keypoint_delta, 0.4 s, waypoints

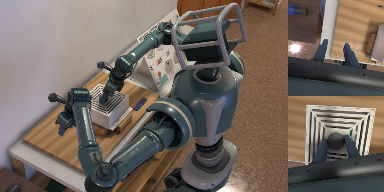R -113 1059 1274, -40 91 10, 22 -1 98, 42. L -233 996 1001, -31 93 21, 53 -1 85, 40. Base. Camera 1220, 4 63 77, 100 -6 0

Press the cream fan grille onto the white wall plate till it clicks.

R500497500502500508498500492 B500500500
